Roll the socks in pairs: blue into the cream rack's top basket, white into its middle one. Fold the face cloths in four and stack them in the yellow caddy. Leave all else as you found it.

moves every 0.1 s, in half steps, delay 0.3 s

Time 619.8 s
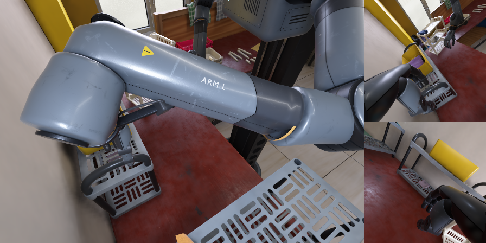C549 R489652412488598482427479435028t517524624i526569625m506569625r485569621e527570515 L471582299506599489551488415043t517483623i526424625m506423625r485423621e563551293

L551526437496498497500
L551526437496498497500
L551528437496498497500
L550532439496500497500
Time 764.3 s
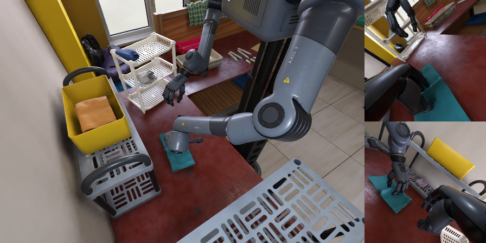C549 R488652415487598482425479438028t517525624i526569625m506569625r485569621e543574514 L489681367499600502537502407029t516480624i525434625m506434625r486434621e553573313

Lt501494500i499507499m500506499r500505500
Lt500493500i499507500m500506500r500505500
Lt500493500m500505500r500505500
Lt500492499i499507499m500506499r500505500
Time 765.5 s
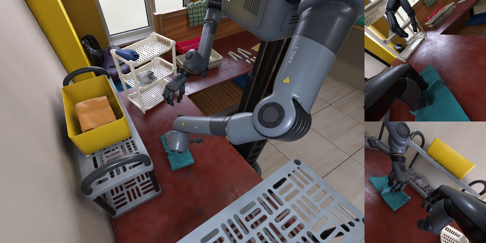C549 R488652415487598482425479438028t517525624i526569625m506569625r485569621e543574514 L489681367499600502537502407007t516471624i524448625m506447625r487452621e553573313

Li499513495
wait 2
Lt503476492m500507497
L500502500
L500494500
L500484500i499513495
L500474500m500507497
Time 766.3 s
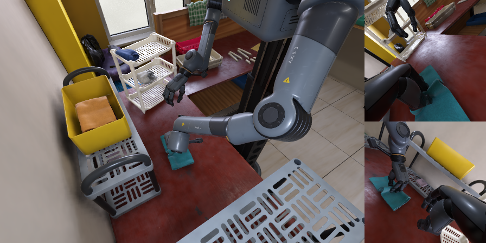C549 R488652415487598482425479438028t517525624i526569625m506569625r485569621e543574514 L489681367499600502537502407005t516470624i524450625m506448625r487452621e553573313

L499464498
L499460498
L500460500
L498460501
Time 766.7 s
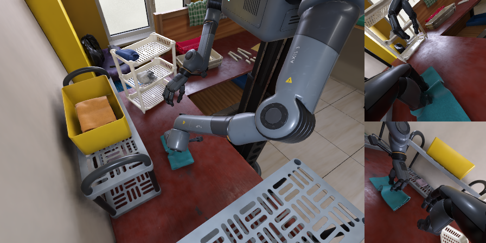C549 R488652415487598483425479438028t517525624i526569625m506569625r485569621e543574514 L489677367499600502537502407005t516470624i524450625m506448625r487452621e555571310

L497460499
L497460499
L496462497
L497462499
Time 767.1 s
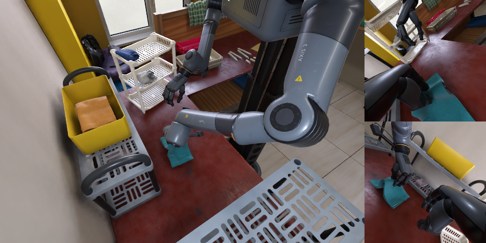C549 R488652415487598483425479438028t517525624i526569625m506569625r485569621e543574514 L489668367499600502537502407005t516471624i524450625m506448625r487452621e556567305

L497460499
L496460497e498476483
L495460498
L495462498
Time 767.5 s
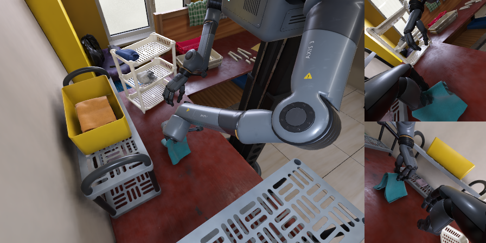C549 R488652415487598483425479438028t517525624i526569625m506569625r485569621e543574514 L488661366499600502537502407005t516470624i524450625m506448625r487452621e557564303

L495462498
L496468497
L497478499
L499488498
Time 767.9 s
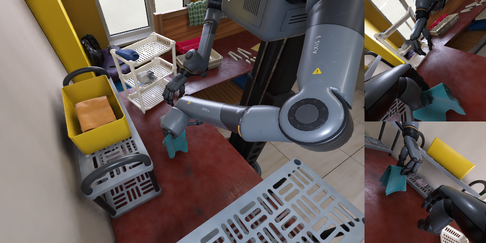C549 R488652415487598483425479438028t517525624i526569625m506569625r485569621e543574514 L487652366499600502537502407005t516470624i524450625m506448625r487452621e558560299

hold
hold
hold
L501500502498500501500
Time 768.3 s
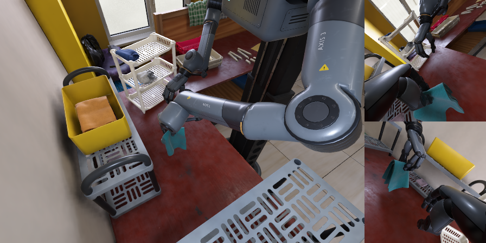C549 R488652415487598482425479438028t517525624i526569625m506569625r485569621e543574514 L487647366499600502537502407005t516470624i524450625m506448625r487452621e558557297

hold
hold
hold
hold
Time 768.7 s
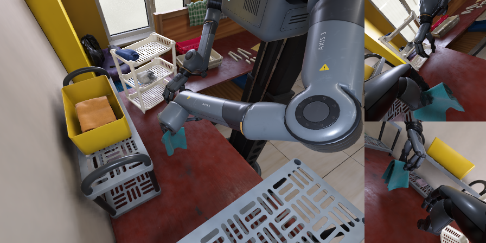C549 R488652415487598483425479438028t517525624i526569625m506569625r485569621e543574514 L487647366499600502537502407005t516471624i524450625m506448625r487452621e558557297

hold
hold
hold
hold
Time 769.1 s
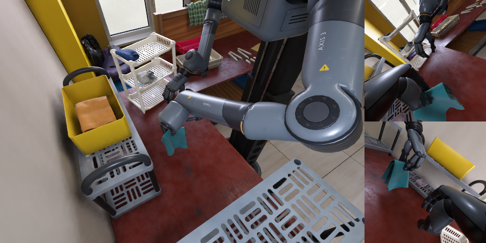C549 R488652415487598483425479438028t517525624i526569625m506569625r485569621e543574514 L487647366499600502537502407005t516471624i524450625m506448625r487452621e558557298

hold
hold
hold
hold
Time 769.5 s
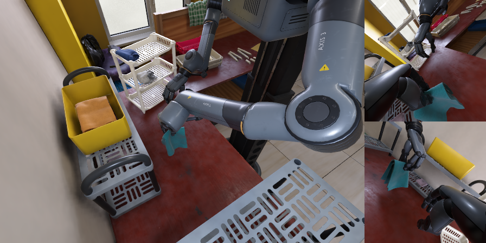C549 R488652415487598483425479438028t517525624i526569625m506569625r485569621e543574514 L487647366499600502537502407005t516471624i524450625m506448625r487452621e558557298

hold
hold
hold
L500488500
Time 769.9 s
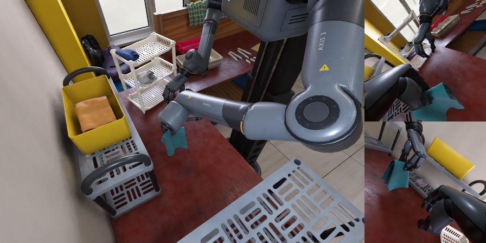C549 R488652415487598483425479438028t517525624i526569625m506569625r485569621e543574514 L487647366499600502537502407005t516471624i524450625m506448625r487452621e558557298

L498472501499500498500
L496454500
L495444498497500499500
L493438499
L493438499497498499500t503475492
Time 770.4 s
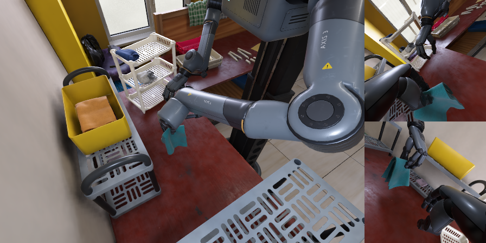C549 R488652415487598483425479438028t517525624i526569625m506569625r485569621e543574514 L487643366500600501537501407005t516471624i524450625m506448625r487452621e558556297

L490438498497498499500
L489440496
L488440499496498497500
L487438497
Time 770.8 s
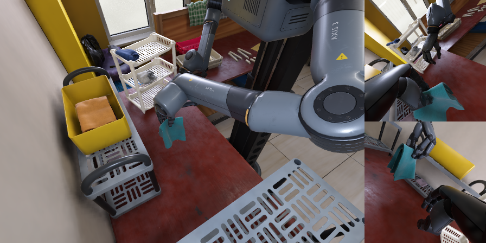C549 R488652415487598483425479438028t517525624i526569625m506569625r485569621e543574514 L485630366500600499538500408005t516471624i524450625m506449625r487452621e559550294

L487438497
L487440495497500499500
L487440495496498497500
L485440496496498497500
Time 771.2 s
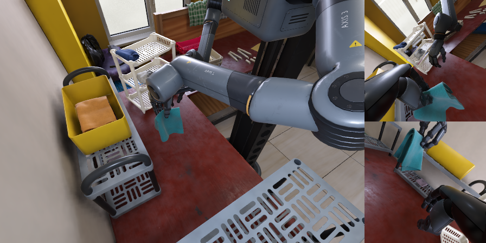C549 R488652415487598483425479438028t517525624i526569625m506569625r485569621e543574514 L482615365501600498539498408005t516470624i524450625m506449625r487452621e557543291

L484440495
L484440495497498499500e487466495
L484440495497498499500
L484442495496498497500
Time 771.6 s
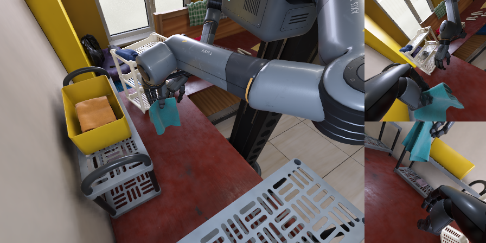C549 R488652415487598483425479438028t517525624i526569625m506569625r485569621e543574514 L479602364502600495540495409005t516471624i524450625m506449625r487452621e555537290

L481442494495498498500
L479440493
L479442493497498499500
L478442491497498499500m500507497
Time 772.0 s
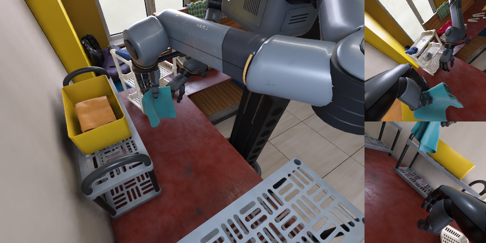C549 R488652415487598483425479438028t517525624i526569625m506569625r485569621e543574514 L475589362503600493542492409005t516471624i524450625m506449625r487452621e552531289

L476444492496498500500
L472446489496498500500
L468450489495498498500
L462456487495498498500
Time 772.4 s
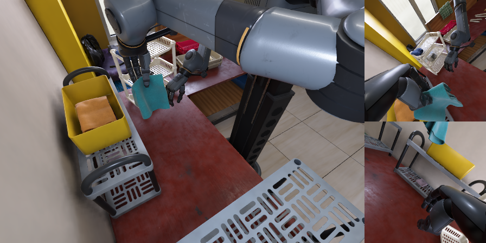C549 R488652415487598483425479438028t517525624i526569625m506569625r485569621e543574514 L471578361503600491543490410005t516471624i524450625m506449625r487452621e550527290

L453466485496498500500
L446478482494498501500
L442488482493498499500
L442494482495498498500e461490521
